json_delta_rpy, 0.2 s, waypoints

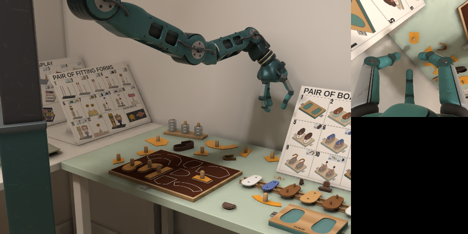R 703 166 956, 13 5 -99, -78 62 -7, 46, tips 0 -31 153, 27 16 153, -27 16 152. Base. Camera -130 -1195 1349, 32 91 -27, 94 -33 -1

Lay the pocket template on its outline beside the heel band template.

{"arm": {"position": {"x": 0.1, "y": 0.1, "z": -21.1}, "rotation": {"roll": 0.0, "pitch": -0.1, "yaw": -0.3}, "thumb": {"thumb_x": 0.0, "thumb_y": -0.1, "thumb_z": 0.0}, "index": {"index_x": 0.1, "index_y": 0.1, "index_z": -0.1}, "middle": {"middle_x": 0.0, "middle_y": -0.5, "middle_z": 0.0}}, "base": {"forward": -0.1, "left": 0.0, "turn_left": 0.0}}
